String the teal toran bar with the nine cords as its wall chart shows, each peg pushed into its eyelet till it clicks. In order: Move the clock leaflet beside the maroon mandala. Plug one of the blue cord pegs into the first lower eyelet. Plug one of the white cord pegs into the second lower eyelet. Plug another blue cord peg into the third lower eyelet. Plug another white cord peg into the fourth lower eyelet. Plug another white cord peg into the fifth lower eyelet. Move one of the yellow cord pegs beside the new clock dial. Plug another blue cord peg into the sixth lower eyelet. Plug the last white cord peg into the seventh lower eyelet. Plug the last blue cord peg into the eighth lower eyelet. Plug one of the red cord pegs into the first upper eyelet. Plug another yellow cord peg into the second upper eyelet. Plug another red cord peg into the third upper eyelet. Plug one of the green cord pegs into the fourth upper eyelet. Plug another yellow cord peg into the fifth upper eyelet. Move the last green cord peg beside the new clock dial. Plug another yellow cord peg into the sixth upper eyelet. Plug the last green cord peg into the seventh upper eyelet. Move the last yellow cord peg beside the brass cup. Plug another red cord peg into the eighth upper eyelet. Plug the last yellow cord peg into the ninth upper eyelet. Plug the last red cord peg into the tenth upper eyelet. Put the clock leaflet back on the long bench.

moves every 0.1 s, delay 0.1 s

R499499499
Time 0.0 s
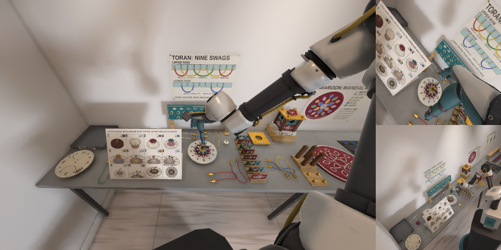C539 R513593355500600500467500594096t515488623i521606624m504606625r487607622l472604602e571492294 E480538

Rm500498500
Ri498500500m500481499r500489501l500498501
Ri496500500m500456485r500458494l502476507
Ri495500500m502444462r502436467l506446496
Rm502458456r503448447l507438468
Ri498500500m502482468r502476456l504462454
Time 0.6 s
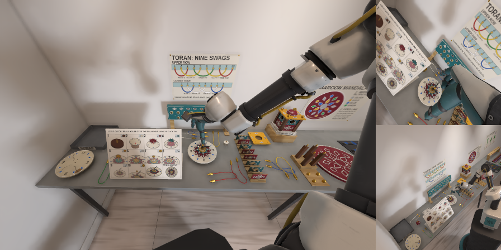C539 R513593355499600500467500594076t515488623i517605624m505553600r488551604l476564606e571492294 E480538

Rm501496486l502488462
Rm500499494l500500484
Rt500501500i500499500m500500496r500501495l501500494
R502494503502501501500t500511501i500489501m500500497
R508487510504503503500t500514501i500488501
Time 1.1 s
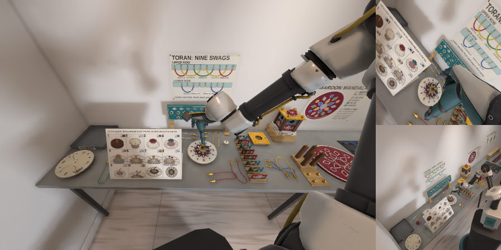C539 R513593355499600500467500594070t515489623i516604624m506544575r490540568l479539560e571492294 E480538

R517477519508506505500t500514499i499485495r500500499
R527470527510509508500t500511493i500486488
R536466531511512510500t500513485i500486483
R543467531511513511500t500511485i501489488
R548471529510515512500t501511489i501490494
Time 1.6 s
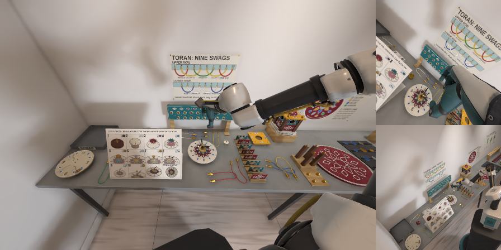C539 R525582366489598515481483597034t516512614i516579611m506544575r490540566l479539559e588500289 E480538

R552477526509516513500t501512495i501490499
R550488522506516513500t501508498i501494500
R544498517503514513500t501507499i501495500
R534508512499511512500t500498499i500498499m500500499
R523514509497508512500t500503498i501493497m500500497r500500497l500501498
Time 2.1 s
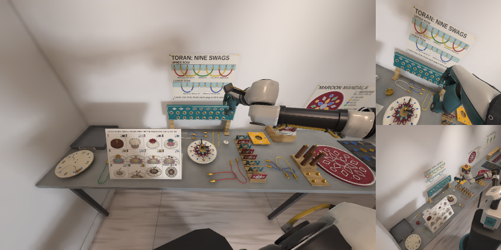C539 R547575377474592529509472596015t517525606i517568608m506544575r490540566l479539559e613534281 E480538

R513518506496506511500t500501500i500499500m500499500r500500499l500500501e499586501
R501523504494503512500m500500501l500500501e487588506
R490529503493501513500i500500501r500500501
R478530502492497513500t501506498i501494497m500500498r500500499l500500498
R470527500492495512500t500501500i500499500m500501500r500500501l501500500
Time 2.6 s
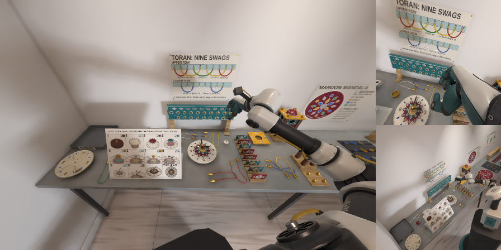C539 R550586379457587523520484597013t517526606i518565608m506544574r490540566l479539560e612574282 E480538

R461523498492492512500t500501501i499502501m500500501
R454520496492490511500t500499501i499504502r500500501l500500501
R452515495493489510500
R459508495495490508500
R470504496497493505500
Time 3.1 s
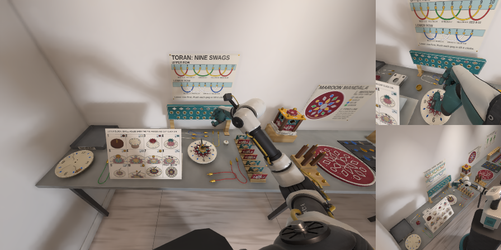C539 R531596378439579505507499600011t517528606i517566608m506543575r490540566l478539560e591602289 E480538

R485501497
hold
hold
hold
hold
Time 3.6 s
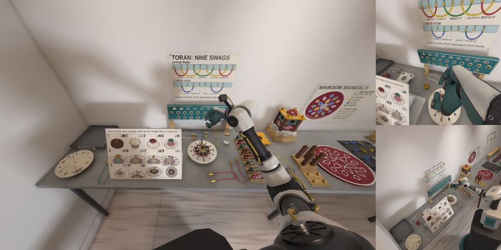C539 R525597377437577501502501600011t517529606i517566608m506543575r490540566l478539560e583607292 E480538

R499497499
R498497498
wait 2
R499498499
hold
E499500
E486498
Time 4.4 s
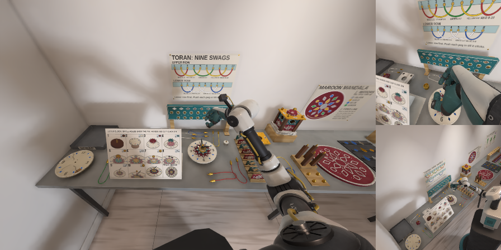C539 R525596377437577501502501600011t517529606i517566608m506543575r490540566l478539560e583607292 E480538

E459495
E429491
E411488
E415489
E441492
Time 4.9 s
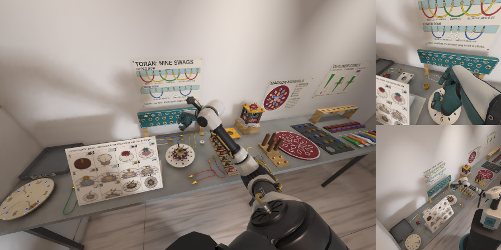C537 R483597377439577483475501597011t517529606i517566608m506543575r490540566l478539560e562608312 E464536

hold
hold
hold
hold
hold
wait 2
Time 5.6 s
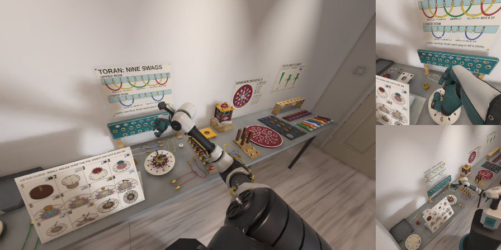C536 R460597373442577474460501592011t517529606i517566608m506543575r490540566l478539560e548608320 E455535

Rt501498504i499503505m500500503r500500501
Rt501488513i499514514m499504520r500496509l500500502
Rt502474518i501529517m498525542r498509538l501500523
Rt500466513i503531511m497549545r497538553l498521545
Rt500473505i505522503m499557530r497566543l493555542
Rt497485499m500534510r498558518l492561521
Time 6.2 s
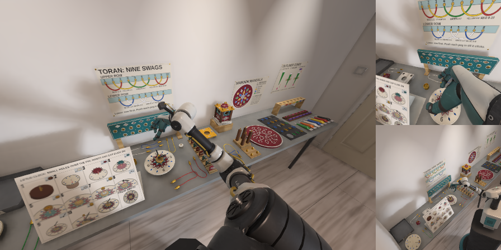C536 R460597373442577474460501592074t519498625i518599626m504576622r487559614l478546596e548608320 E455535

Rt497493498i502505499m501519500r501528503l495541500
Rm500508499r501512498l499519493
Rm500506499
hold
hold
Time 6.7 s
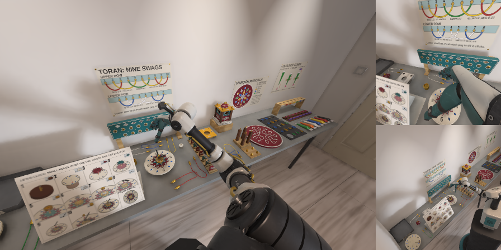C536 R460597373442577474460501592096t516488623i521606624m504606625r488606622l472603603e548608320 E455535

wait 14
R505499505496504500500t499512501i500490501m500493500r500493500l500495503
R512499513491510499500t499517501i500484501m500488500r500488500l501492505
R521500523486517499500i500485501m500488500r500488500
R527500528482521499500t500512500i500488500m500488500r500488500l501492504
R532501531480525499500t500514500i500487500m500488500r500488500l500488503
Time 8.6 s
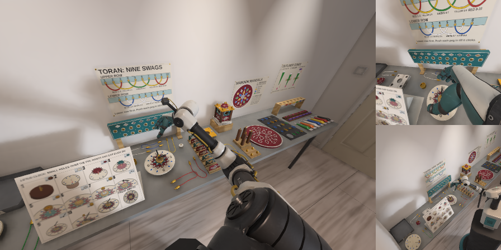C536 R465598379439574473474513596073t515504624i521590625m504594625r488595622l473595607e551605322 E455535

R534500532479527499500t500513500i500488500m500488500r500488500l500488502
R533500530480526500500t500506500i500495500m500488500r500488500l500488501
R530500527482524501500t500503500i500496500m500495500r500495500l500496500
R524500521486520501500i500498500m500495500r500495500l500497500
R517499514490515500500t501505500i500496500m500500499
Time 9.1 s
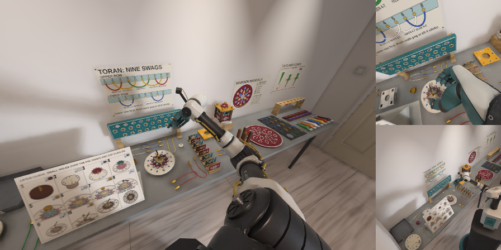C536 R480598393428565478512544589047t515516624i521577625m504579625r488579622l473580609e558595325 E455535

R509498507495508500500t500501500i500499500m500498500
R503498502t501506500i500496500m500498500
Rt500499500i500501500
Rm500499500
hold
B500500503
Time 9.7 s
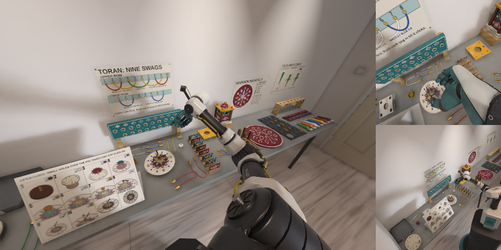C536 R483599396425564481521550584042t515519624i521576625m504576625r488577622l473579609e560593326 E455535

B500500511
B500500524
B500501537
B500501549
B500501559
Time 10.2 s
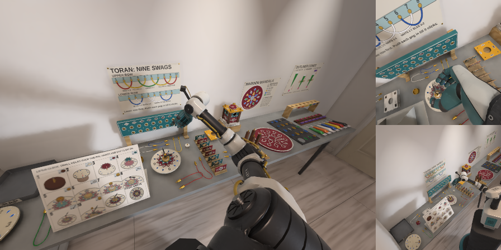C536 R483599396425564481521550584043t515518624i521576625m504576625r488577622l473579609e561593325 E455535

B500500567
B499501573
B499501578
B500501580
B500501579
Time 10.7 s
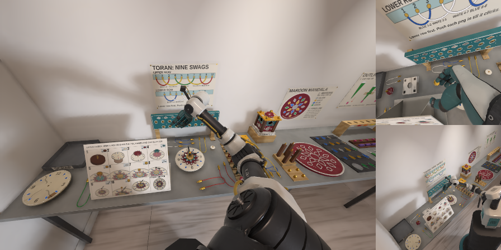C536 R483599396425564481521550584043t515518624i521576625m504576625r488577622l473579609e562593324 E455535

B500501575
B500501570
B500501563
B499501554
B499500542
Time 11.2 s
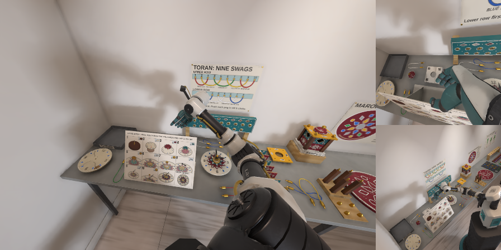C536 R483599396425564481521550584043t515518624i521576625m504576625r488577622l473579609e561593325 E455535

B500500531
B500500517
hold
hold
hold
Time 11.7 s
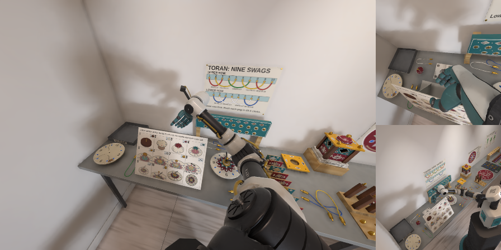C536 R483599396425564481521550584043t515518624i521576625m504576625r488577622l473579609e560593326 E455535

hold
hold
hold
R495498498
R491498497500499499500
hold
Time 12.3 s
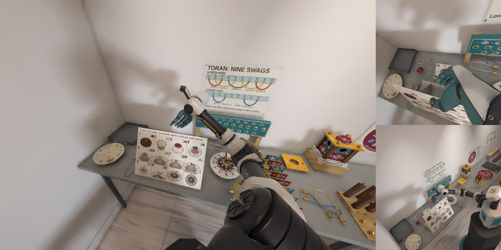C536 R482598396425564481521550584043t515518624i521576625m504576625r488577622l473579609e559593326 E455535

hold
R499498499
hold
hold
R498506495
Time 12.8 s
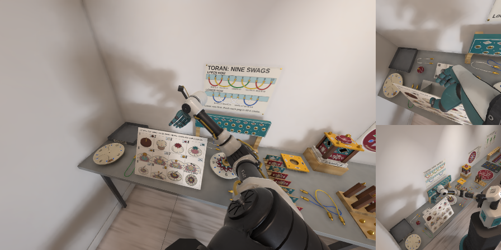C536 R481598396426564480520550584043t515518624i521576625m504576625r488577622l473579609e555595327 E455535

R496514491
R496519488
R497517488
R497514489
R497513491
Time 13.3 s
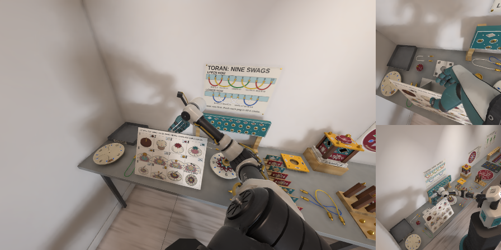C536 R480606392426564480521550584043t515518624i521576625m504576625r488577622l473579609e558598324 E455535

R497511492
R498510493
R498508493
R499507494
R499503496
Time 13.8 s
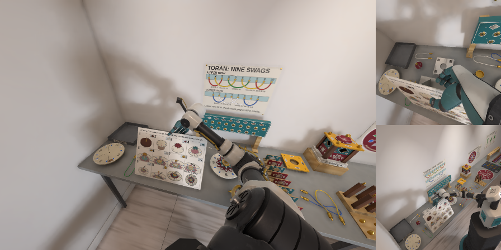C536 R479611389426564480521550584043t515518624i521576625m504576625r488577622l473579609e560600321 E455535

hold
hold
Rt501507500i500493500m500493500
Rt501513501i502494501m499494502
Rt502519498i501488497m500488496
Rt502520497i500488497m500488496
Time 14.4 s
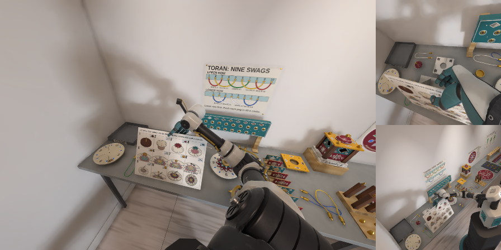C536 R479612389426564480520550584029t516526625i522570626m504570626r488577622l473579609e560601321 E455535

Rt503521495i499488497m500488496
Rt503518495i499489496m500489495
Rt502519493i499489495m501489494
Rt502521491i499489495m501490494
Rt501522490i500489495m501490494
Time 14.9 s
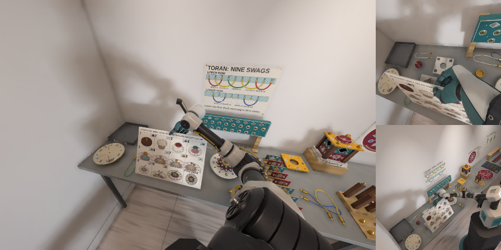C536 R479612389426564480520550584000t519544622i521557622m504557620r488577622l473579609e560601321 E455535

Rt500523489
hold
R499499499t499523488
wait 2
R494495493500498499500
R488490485500495499500
R482484478500492499500
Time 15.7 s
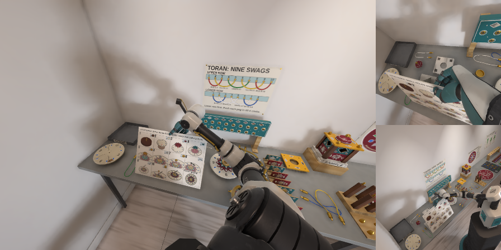C536 R478611387427565479519550585000t518546622i523558622m505558621r488577622l473579609e560601321 E455535

R481480476500491500500
R485477479500492500500
R490475485500494500500
R497471492499495499500
R503469498499495499500
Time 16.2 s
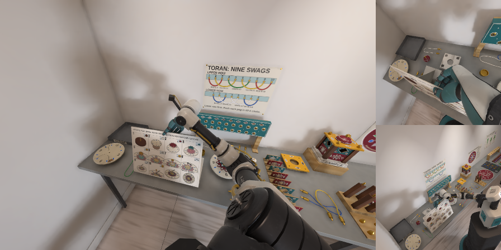C536 R472602379430565471510549586000t518545622i523558622m505558621r488577622l473579609e555602322 E455535

R511467504499492498500
R518466507499489497500
R526462509499486497500
R531458508499485498500
R533455505499484500500
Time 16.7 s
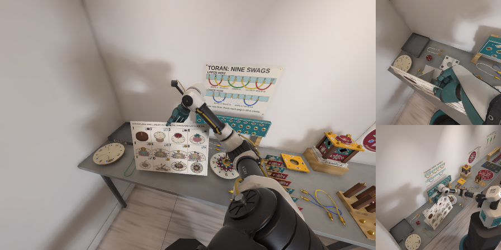C536 R479587381438567459497551586000t518545622i523558622m505558621r488577622l473579609e556591329 E455535

R533456502499485501500
R530459500500487503500
R526463498500489503500
R521470497501491503500
R515477496500493502500
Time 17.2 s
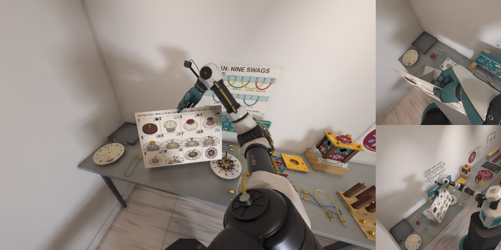C536 R494569381447565446477551583000t518545622i523558622m505558621r488577622l473579609e563575333 E455535

R509486497
R503493498500499501500
hold
R499498499500500500500
hold
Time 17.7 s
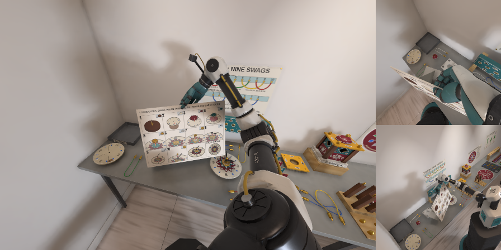C536 R497565381448564444473550582000t518545622i523558622m505558620r488577622l473579609e565571333 E455535

hold
R500498498
hold
hold
B500499499
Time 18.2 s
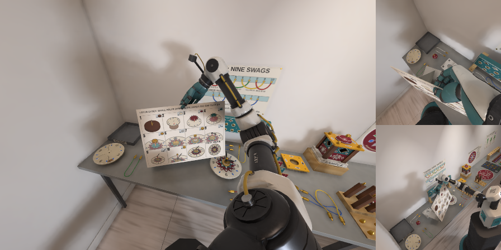C536 R497565381448564444473550582000t518545622i523558622m505558620r488577622l473579609e564571333 E455535

B499497496
B497493490
B496489484
B495485478
B493482474
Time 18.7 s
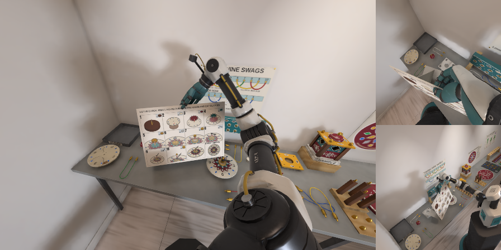C536 R498565381448565444473550582000t518545622i523558622m505558620r488577622l473579609e564571333 E455535

B491478469
B490475464
B489472459
B488470455
B487467451
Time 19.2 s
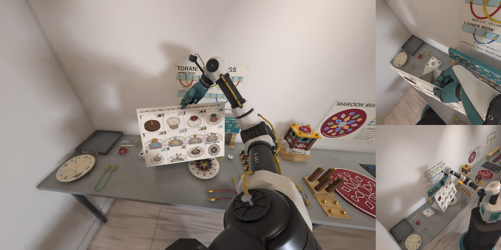C536 R497565381448564444473550582000t518545622i523558622m505558620r488577622l473579609e562571333 E455535

B486465447
B484462444
B484461443
B483459440
B483459439
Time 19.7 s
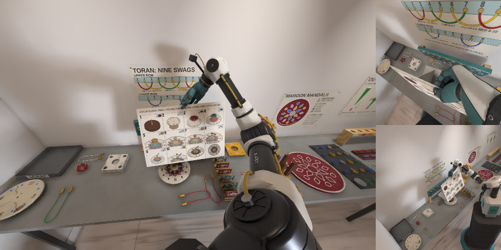C536 R497565381448564444473550582000t518545622i523558622m505558620r488577622l473579609e561571333 E455535

B482458438
B482458437
B482458437
B483458437
B483458439
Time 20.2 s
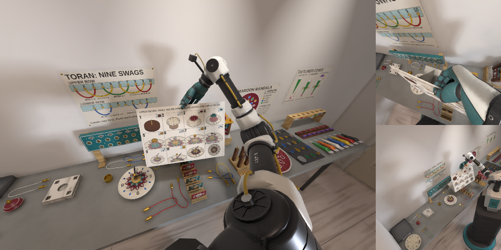C536 R497565380448564444473550582000t518545622i523558622m505558620r488577622l473579609e560571333 E455535

B483459439
B483461442
B484462444
B485464447
B487466450
